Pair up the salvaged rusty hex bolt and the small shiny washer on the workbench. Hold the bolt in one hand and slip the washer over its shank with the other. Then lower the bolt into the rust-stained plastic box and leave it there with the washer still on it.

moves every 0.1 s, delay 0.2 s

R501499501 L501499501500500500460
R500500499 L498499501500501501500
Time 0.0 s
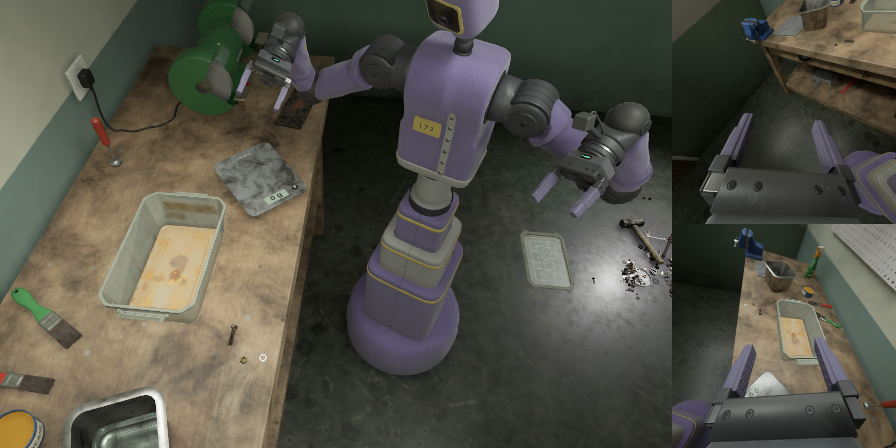C552 R460654448468533411410459517068e486689510 L590652379434544439456542579068e645680418

R498502495499499499500 L493499501501503504500
R494503488499499497500 L486497501502506507500
R491505480499499495500 L478496501503509511500
R492507474499499495500 L474495501504510513500
R494507470499500495500 L472494501504511514500
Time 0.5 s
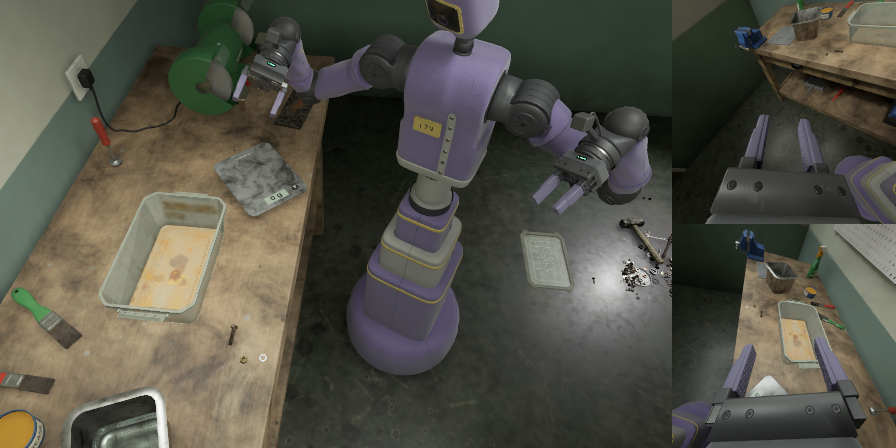C552 R458655444470533410409463516068e485689509 L585652378427540445458537583028e645681418

R497506468500501494500 L472494502503512515500
R500505467501501494500 L473494502503512515500
R502504467501502495500 L473494502504512515500
R503504467501503495500 L473494502504512515500
R504504467501503495500 L473493502504512514500
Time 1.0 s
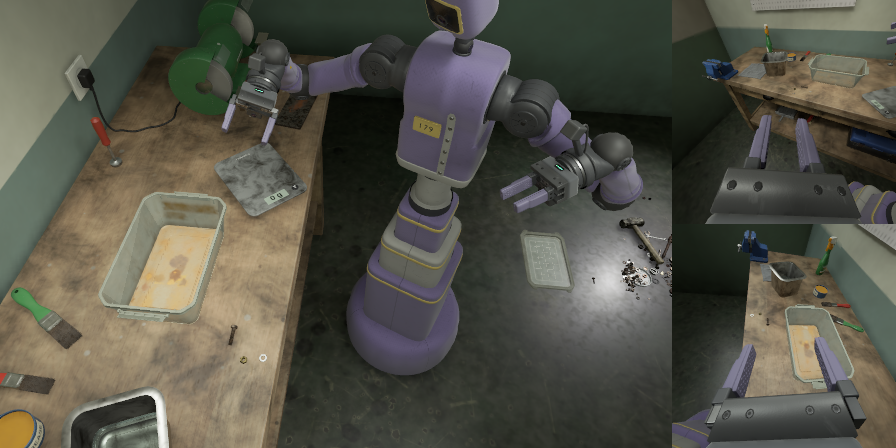C552 R456659426474537411405473517068e479683506 L569649379408521466470520593028e642682415

R504504468502503495500e486479481 L473493502504512514500
R504504469502503495500 L474493502503512515500
R505504468502503495500 L475494501503512515500
R507503467503504495500 L474494501504512515500
R508502467503504495500 L474493502504512515500
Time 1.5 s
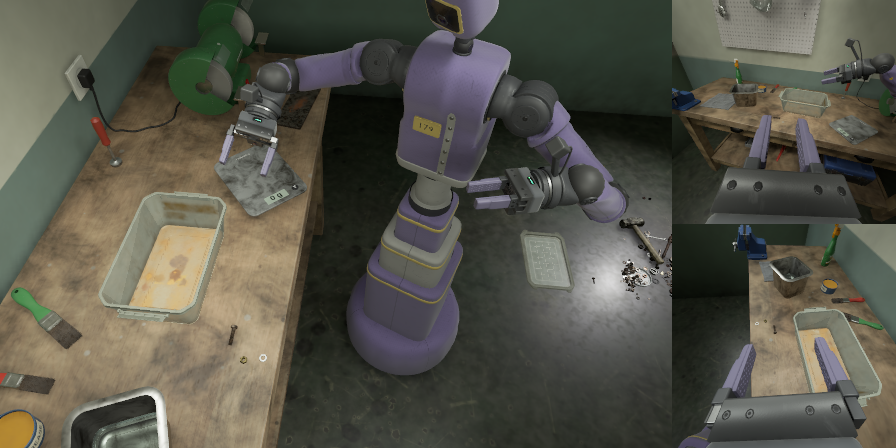C552 R457662409473542413404481521068e471672497 L555646379401500486486508599028e636684409

R508502467502503495500 L475492502504511514500
R509502468502504495472 L475493502504511514500
R510502468503504496500 L475493502503512515500
R510502468503504496500 L475493502503512515500
R510502468503504496500 L476493502504512514500
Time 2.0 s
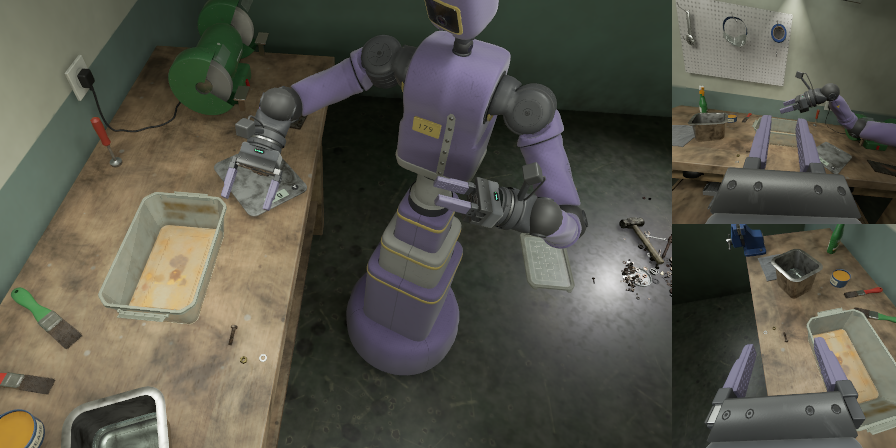C552 R460664388471550419405490528060e472674473 L538642379405470509510498599028e618693403

R510502468503504496500 L476493502504512514500
R510502468503504495500 L476494501504511514500
R510502468503504495500 L477494501504511514500
R510502470503504496500 L478494500504511514500
R510501472502504496500 L479494500504511513500
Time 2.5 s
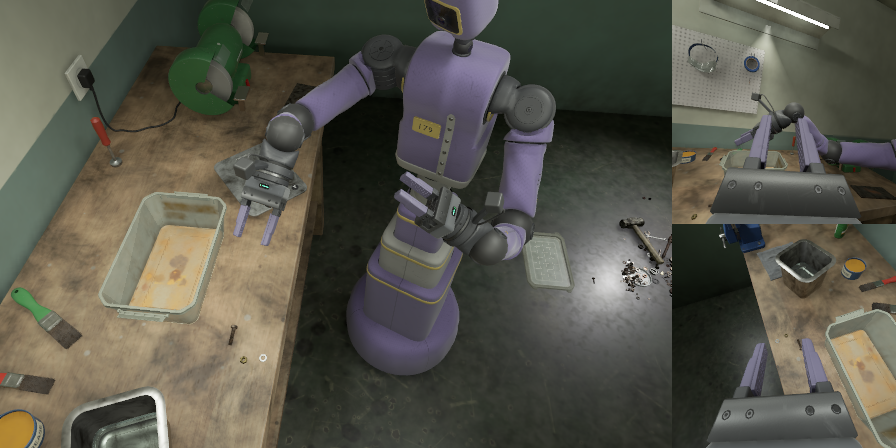C552 R465666369470558424406496535040e479670453 L524639379421444526534497594028e593697403

R509501478502503497500 L482495501503509511500
R506501487501502498500 L488496502502506507500
R504499494500502499500 L495497502501503504500
R503498499500501500500
hold
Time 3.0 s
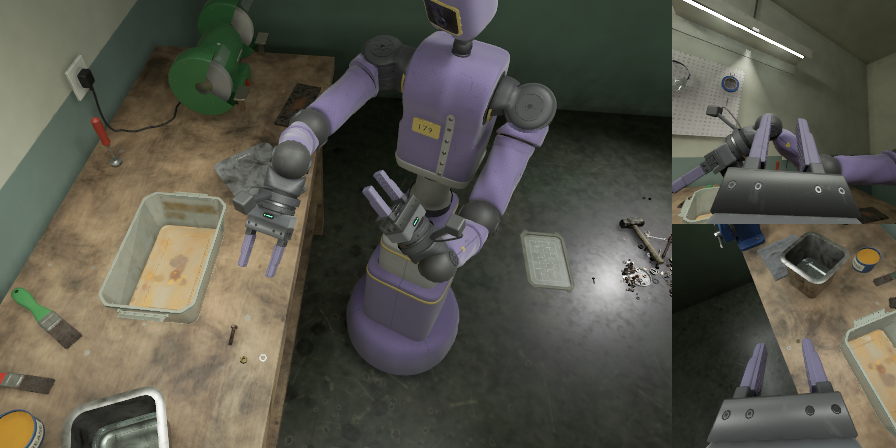C552 R468667356469563429408500540040e488663441 L514637379439428534549500587028e574693405

hold
L501500501
hold
hold
R503499504
hold
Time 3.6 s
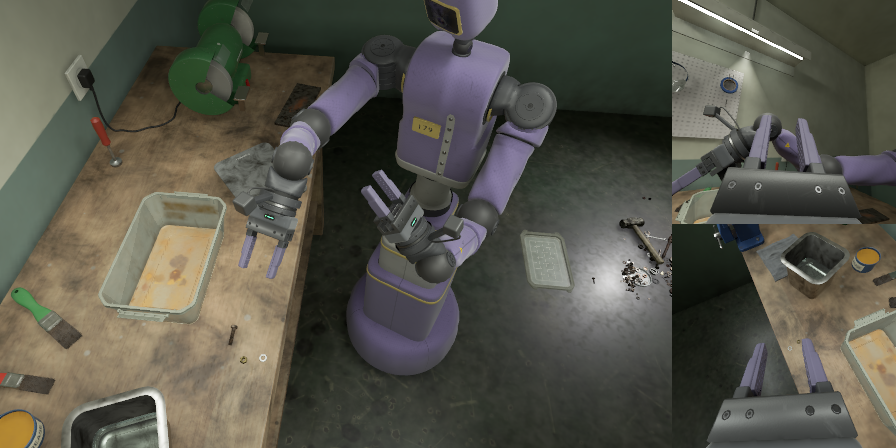C552 R468667356469563429409500540040e488663440 L514637379440428534550500587028e573692405

hold
hold
R501501502 L502500501
R501505502e498500499 L501505501e499504497
R502511502e497506500 L501511501e500511496
R501517501e498513499 L501517501e501517496
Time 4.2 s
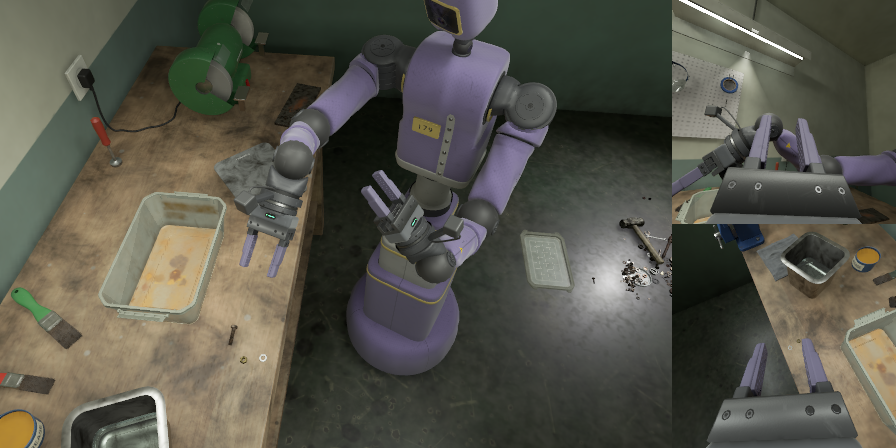C552 R468667356469563429409500540040e488663440 L514637379440428534550500587028e574692405

R501522501e498518499 L501522501500500500500e501520497
R501526502e498521499 L501526502e501522498
R501524502e498520499 L502523502e500521498
R502520502e499518497 L502519501e499520497
R502520502e499519497 L501520501e499520497
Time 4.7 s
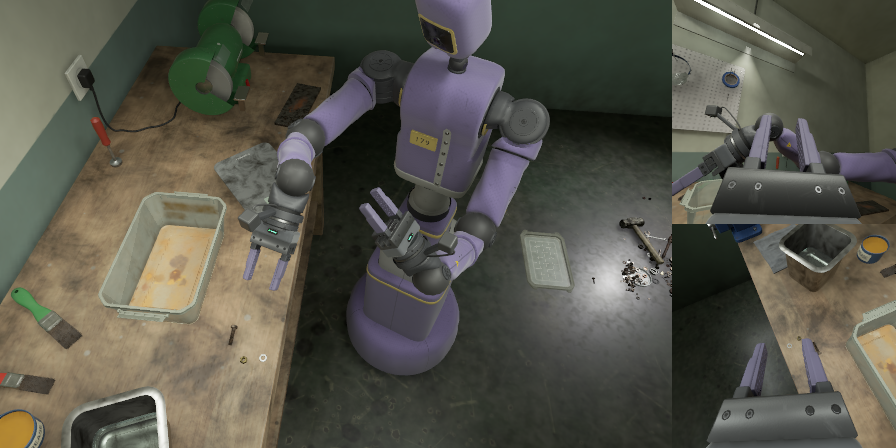C552 R468679356469563429409500540040e485672441 L513648379440428534549500587028e575703404

R501520502e499520497 L501521502e499520497
R501520502e500519497 L502520502500500500500e500520497
R502518502e500518496 L502517501e499519497
R502517501e500517496 L501517501e498519496
R501518501e499518496 L501518502e499520496
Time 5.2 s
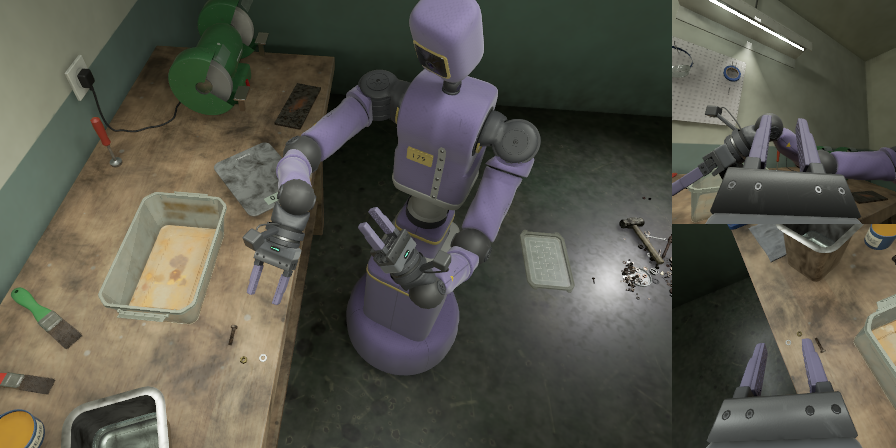C552 R468691356469563429409500540040e483684442 L513660379440428534549500587028e575716403

R501519502e499520497 L501520502e499521497
R501520502e499520497 L502520502e499520497
R501518502e499518497 L502517502e499519496
R502514502e499516496 L502514501e499518495
R502508502e499512496 L502509502e498514494
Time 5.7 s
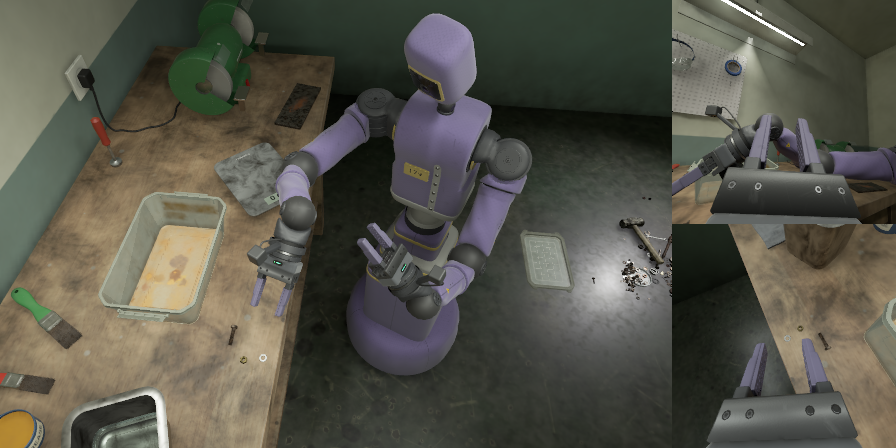C552 R468702356468563429409500540040e481695441 L513671379439428534549500587028e576728402

hold
hold
hold
hold
hold
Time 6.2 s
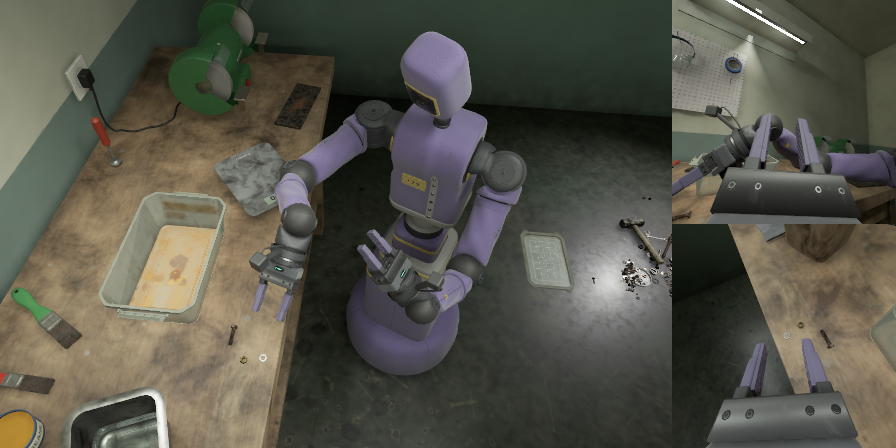C552 R468706356469563429408500540040e480700441 L514675379440428534549500587028e576735401

R500505498501500500488
R499511495
R497520491501500499500
R496528487502500499500
R495531485502500499500 L501499501
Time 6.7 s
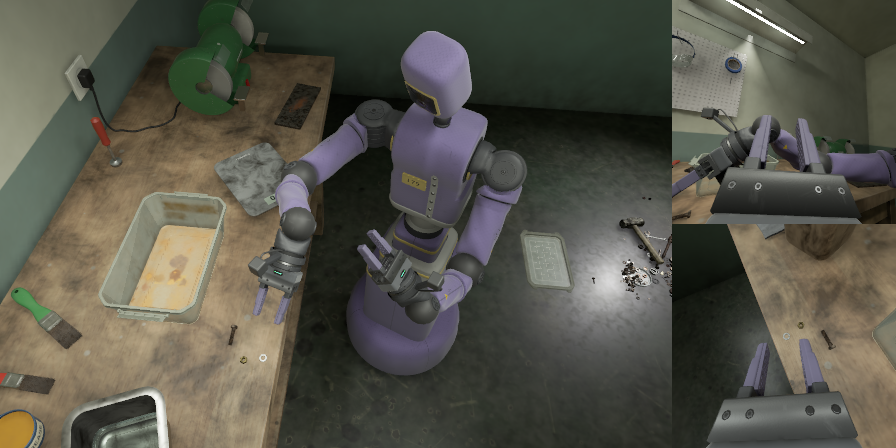C552 R468708355469563429409500540029e481700440 L514675379440428534549500587028e576735401

R495529486502500499500
R496522490
R498514494
R500506499
R501501502500500500500
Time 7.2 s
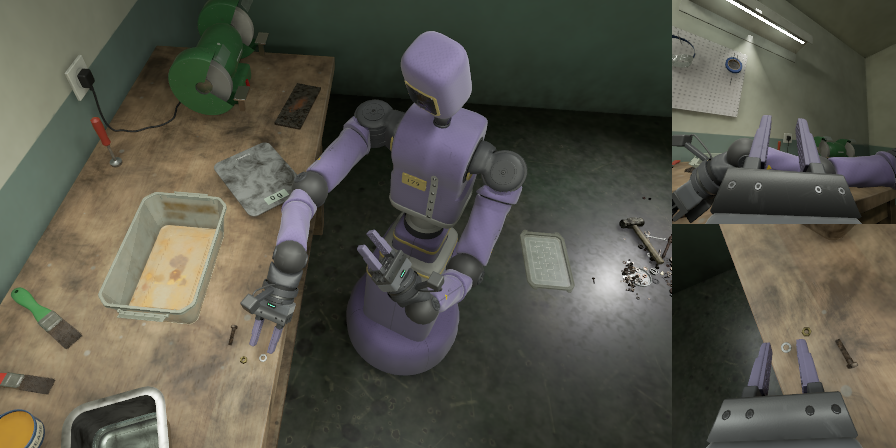C552 R464724347470567432409500540028e487702434 L514675379440428534549500587028e576735401

hold
R502499503
hold
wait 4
R502504502500500500497
R501508502
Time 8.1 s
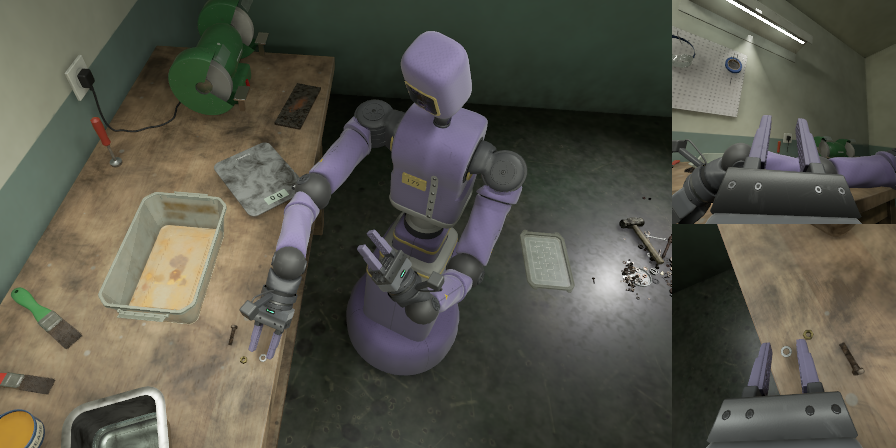C552 R464726345470567432408500540028e488702433 L514675379440428534549500587028e576735401

R501510502
R502509502501499501500
R502508503
R502505503500500500500
R501502503
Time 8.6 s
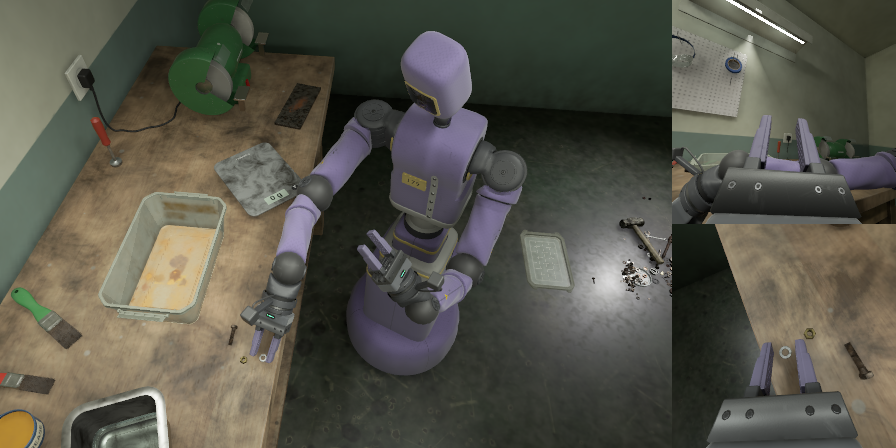C552 R464730345470567432408499540025e490704433 L514675379440428534549500587028e576735401

hold
hold
R501501503500500500494
hold
hold
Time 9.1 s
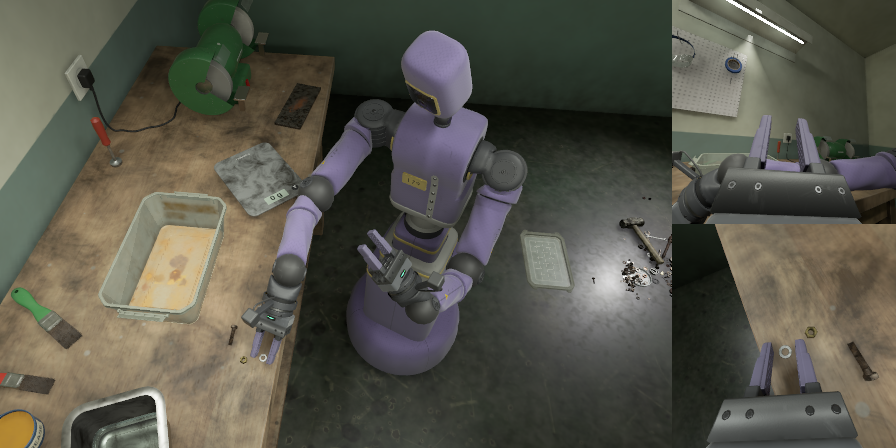C552 R464731345470567432408500540025e490704433 L514675379440428534549500587028e576734401

R501501504501501500494
R500501504500501500494
R499501504500500500494
hold
R501501503501500500495
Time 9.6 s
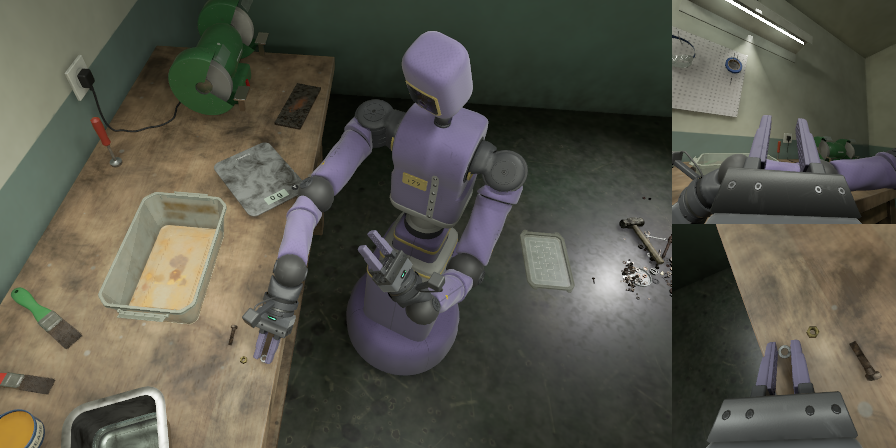C552 R464731345470567432408500540015e490704433 L514675379440428534549500587028e576734401

R501501503501501500504
hold
hold
R501493504
R501483504
